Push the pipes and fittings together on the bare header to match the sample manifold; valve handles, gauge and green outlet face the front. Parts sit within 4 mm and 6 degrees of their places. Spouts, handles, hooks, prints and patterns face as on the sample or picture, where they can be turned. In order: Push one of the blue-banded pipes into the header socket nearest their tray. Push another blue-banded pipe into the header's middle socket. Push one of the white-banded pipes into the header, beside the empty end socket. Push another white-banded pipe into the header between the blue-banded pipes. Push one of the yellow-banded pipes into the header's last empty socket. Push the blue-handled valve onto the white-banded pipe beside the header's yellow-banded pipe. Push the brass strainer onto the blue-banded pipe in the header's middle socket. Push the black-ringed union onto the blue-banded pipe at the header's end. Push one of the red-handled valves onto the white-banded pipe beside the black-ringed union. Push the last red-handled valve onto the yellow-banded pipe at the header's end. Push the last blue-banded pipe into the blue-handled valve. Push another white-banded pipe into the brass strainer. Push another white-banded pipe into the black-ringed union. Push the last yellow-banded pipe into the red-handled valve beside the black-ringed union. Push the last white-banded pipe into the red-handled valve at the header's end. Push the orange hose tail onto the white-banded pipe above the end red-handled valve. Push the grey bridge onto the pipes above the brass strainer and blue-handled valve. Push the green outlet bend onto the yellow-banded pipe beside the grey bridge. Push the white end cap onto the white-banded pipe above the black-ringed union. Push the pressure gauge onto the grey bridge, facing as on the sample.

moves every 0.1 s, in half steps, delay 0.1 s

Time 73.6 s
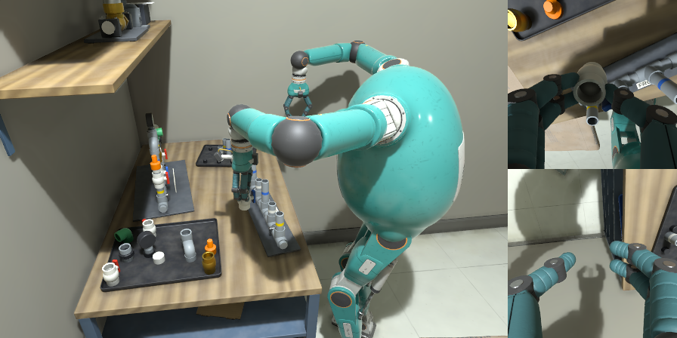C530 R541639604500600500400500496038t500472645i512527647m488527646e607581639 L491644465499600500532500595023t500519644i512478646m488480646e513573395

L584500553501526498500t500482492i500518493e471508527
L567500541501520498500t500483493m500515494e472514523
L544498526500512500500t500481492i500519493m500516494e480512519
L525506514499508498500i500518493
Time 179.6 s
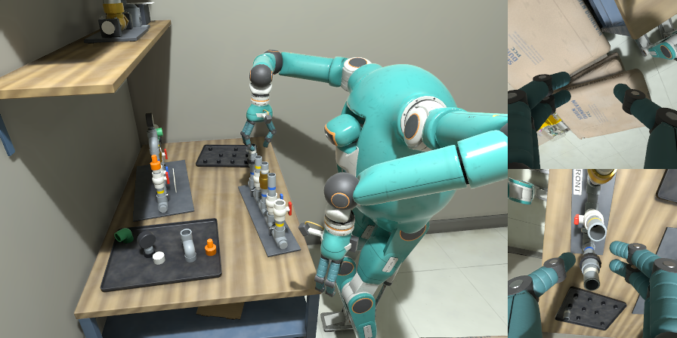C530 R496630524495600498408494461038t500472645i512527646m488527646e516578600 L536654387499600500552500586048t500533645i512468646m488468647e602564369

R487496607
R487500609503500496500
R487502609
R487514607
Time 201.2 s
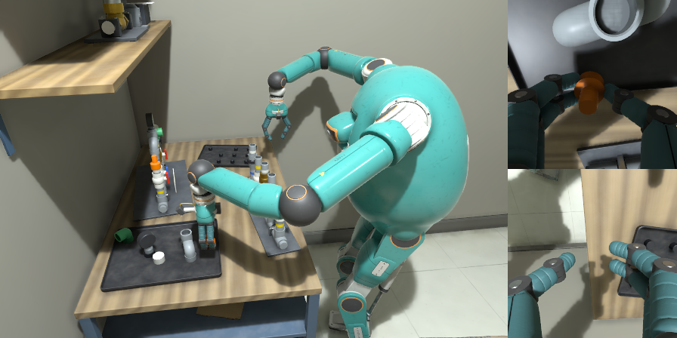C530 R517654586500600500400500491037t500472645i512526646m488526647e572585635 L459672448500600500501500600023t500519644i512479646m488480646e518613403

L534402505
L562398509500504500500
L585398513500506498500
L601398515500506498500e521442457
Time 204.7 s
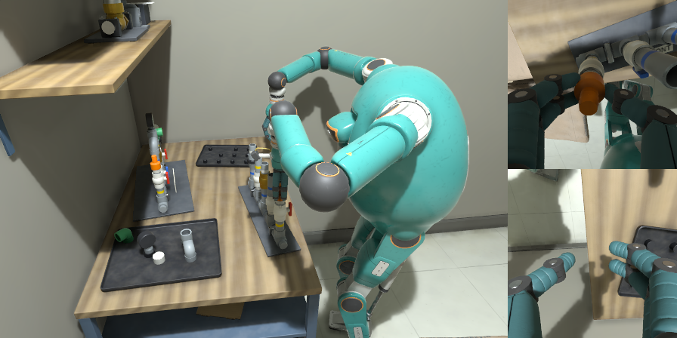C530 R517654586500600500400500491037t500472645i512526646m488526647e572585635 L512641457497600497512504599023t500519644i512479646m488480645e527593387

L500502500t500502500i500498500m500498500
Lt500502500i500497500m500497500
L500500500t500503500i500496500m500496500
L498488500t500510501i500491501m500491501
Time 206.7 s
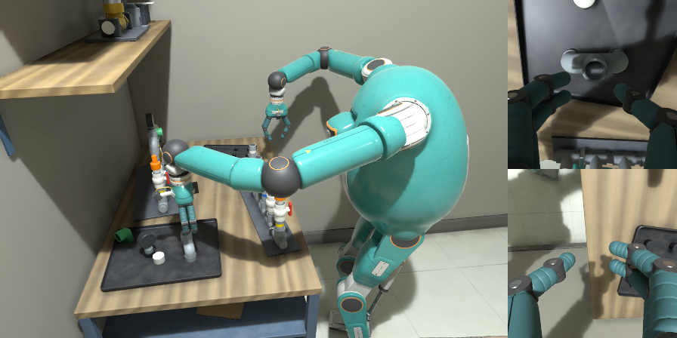C530 R517654586500600500400500491037t500472645i512526646m488526647e572585635 L442665450501600500471500596048t500533645i512468647m488468647e508604418

L494506501
hold
hold
L500516500500496500500
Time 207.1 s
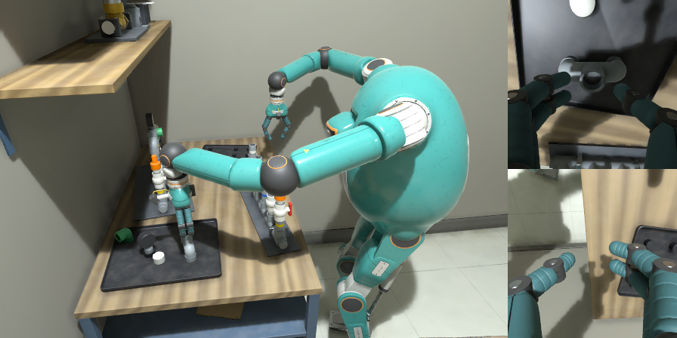C530 R517654586500600500400500491037t500472645i512526646m488526647e572585635 L441665451500600500471500596048t500533645i512468647m488468647e508605418

L498530500500492500500
L500532502500494500500
L500524502
L500514500
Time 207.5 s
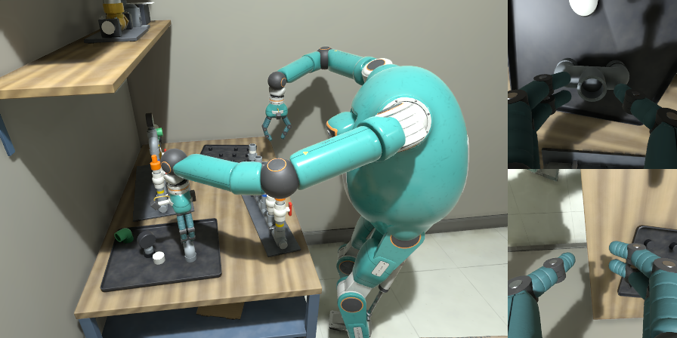C530 R517654586500600500400500491037t500472645i512526646m488526647e572585635 L441671451500600500467500594048t500533645i512468647m488468647e508607420

hold
hold
Lt500496500i500504500m500504500
Lt500488500i500512500m500512500
Li500512500m500512500
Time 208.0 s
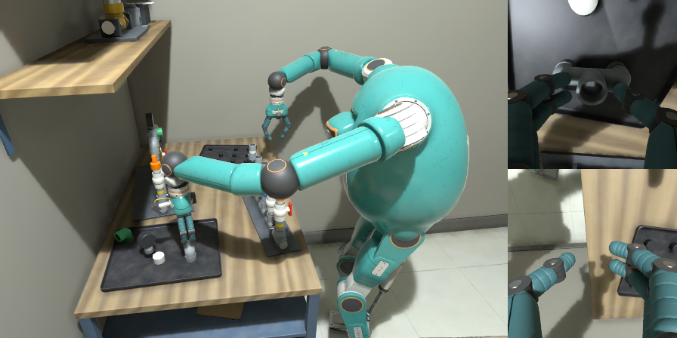C530 R517654586500600500400500491037t500472645i512526646m488526647e572585635 L441672451500600500467500595040t500529645i512472647m488472647e509608420

Lt500488500i500512500m500512500
Lt500493498i500505498m500505498
Lt500483493i500513495m500512495
Lt500472485i500521490m500520491
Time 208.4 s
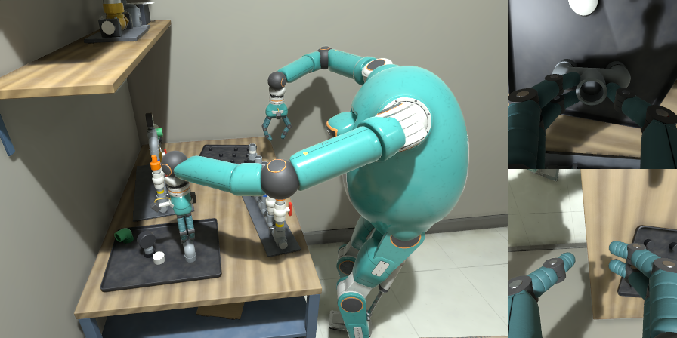C530 R517654586500600500400500491037t500472645i512526646m488526647e572585635 L441672451500600500467500594025t500521645i512479646m488480646e509608420

Lt500471485i500523490m500522491
Lt500470485i500526490m500524491
Lt500476489i500522492m500519493
Lt500480492i500519494m500516495
Li500519493
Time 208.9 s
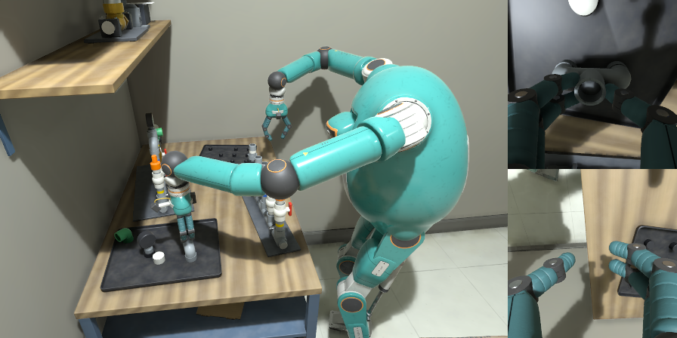C530 R517654586500600500400500491037t500472645i512526646m488526647e572585635 L441672451500600500467500594023t500520644i512479646m488480646e509608420

hold
hold
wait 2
L500498500
L500490500
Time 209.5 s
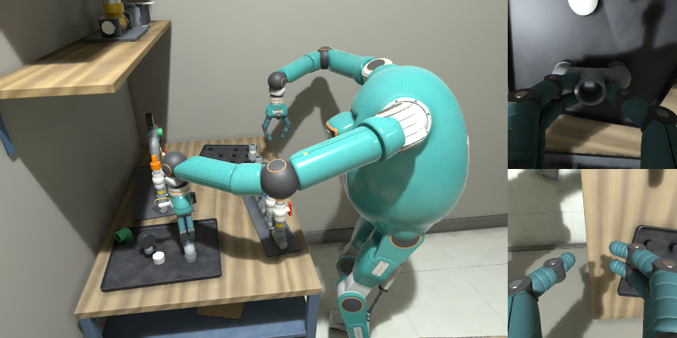C530 R517654586500600500400500491037t500472645i512526646m488526647e572585635 L441671451500600500467500595024t500520645i512479646m488480646e508608420

L500474500
L500450500
L502430500
L507414504t500476490i500522492m500519493
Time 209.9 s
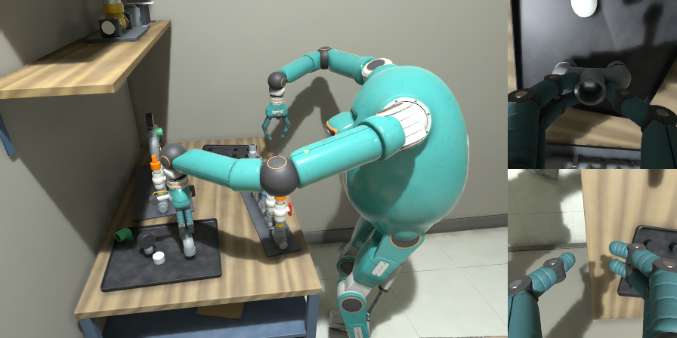C530 R517654586500600500400500491037t500472645i512526646m488526647e572585635 L441661451500600500467500594024t500520645i512479646m488480646e508603418

L518406512t500473487i500524490m500521491
L539404520t500471485i500526489m500523490
L561402533500502498500
L579400543500504498500e510452469
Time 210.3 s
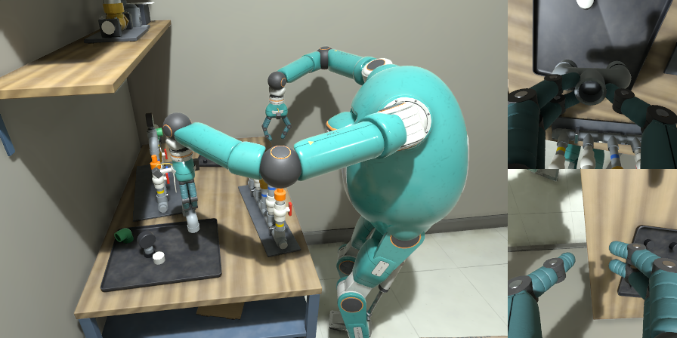C530 R517654586500600500400500491037t500472645i512526646m488526647e572585635 L449640455499600500468500595023t500520644i512479646m488481646e509594412

L592402548500504500500e512432470
L598406551498504500500e513420476
L598414551498504498500e511420488
L598434551501504496500e509436496
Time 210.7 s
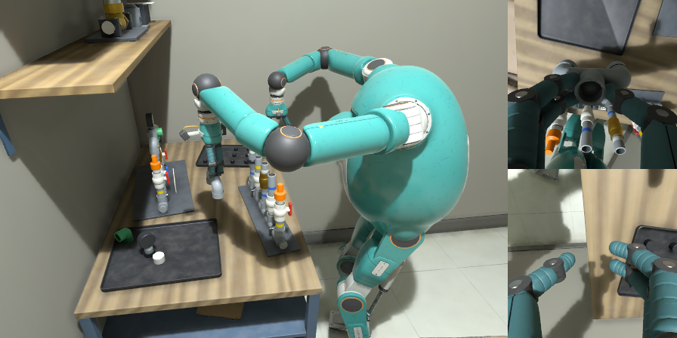C530 R517654586500600500400500491037t500472645i512526646m488526647e572585635 L473618468499600499471500596023t500520644i512479646m488481646e512578407

L596454550e506460501
L597476553500502498500
L595492552500504498500
L588500549500504498500
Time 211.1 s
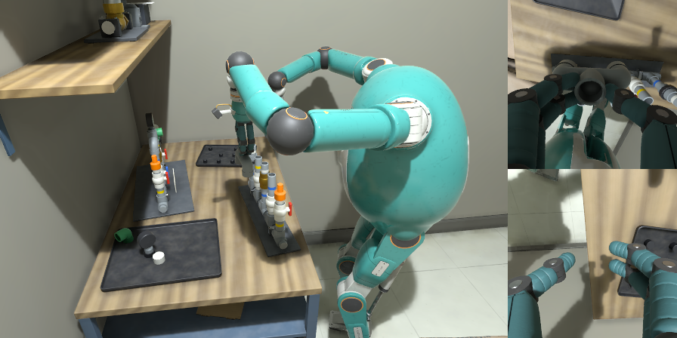C530 R517654586500600500400500491037t500472645i512526646m488526647e572585635 L491613477499600500473500596023t500520644i512479646m488481646e512573409

L577506540
L555514530500502498500
L533516519500502498500
L514512509
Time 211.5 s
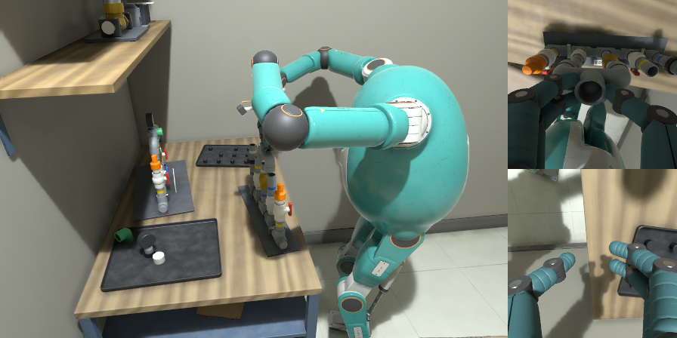C530 R517654586500600500400500491037t500472645i512526646m488526647e572585635 L504616484499600500475500597023t500520644i512479646m488481646e510573412

hold
hold
hold
L500510502498504500500
L499522506496506499500
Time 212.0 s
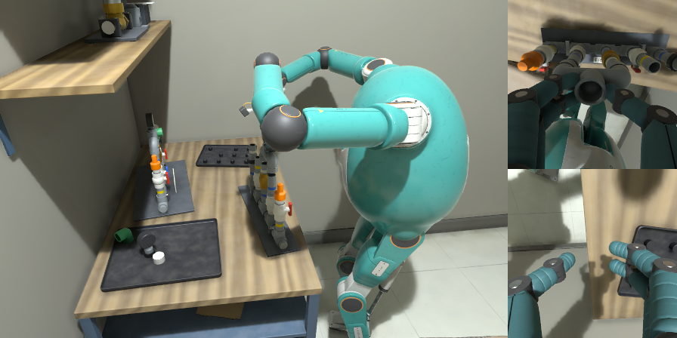C530 R517654586500600500400500491037t500472645i512526646m488526647e572585635 L504617485500600499476501597023t500520644i512479646m488481646e510574413

L499522504
L500514502
L500512500
L500514500500502500500
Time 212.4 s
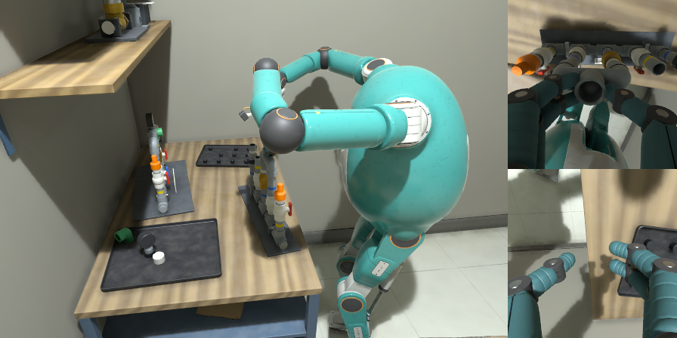C530 R517654586500600500400500491037t500472645i512526646m488526647e572585635 L504621485500600498477502597023t500520644i512479646m488481646e509576414

L502516500
L502518498
L500520498
L500520498
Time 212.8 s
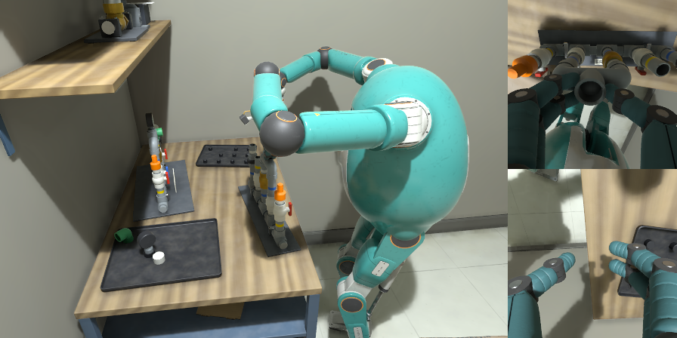C530 R517654586500600500400500491037t500472645i512526646m488526647e572585635 L504624485500600498478502598023t500520644i512479646m488481646e509577413

L500518498
L500522498
L500524498
hold
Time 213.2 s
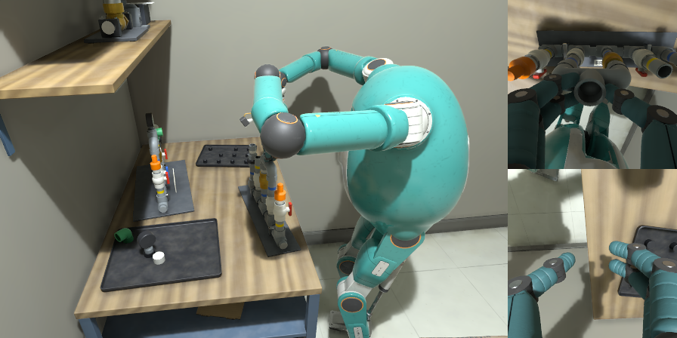C530 R517654586500600500400500491037t500472645i512526646m488526647e572585635 L504625485499600499478501598023t500519643i512479646m488481645e509578413

hold
hold
L500516498t500478491i500520494m500518494
L500510498t500492498i500507499m500506499
L500506498t500501500i500499500m500499500
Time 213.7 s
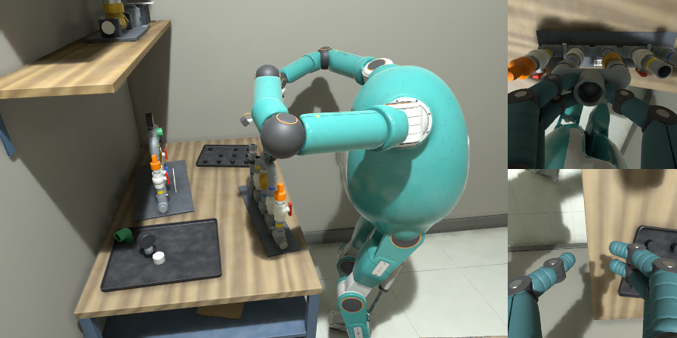C530 R517654586500600500400500491037t500472645i512526646m488526647e572586635 L504625485500600498478502598023t500519644i512478646m488480645e509578413

L500502500t500502500i500498500m500498500
Lt500503500i500497500m500497500
L500500500t500503500i500497500m500497500
L498492498t500510501i500492500m500490500
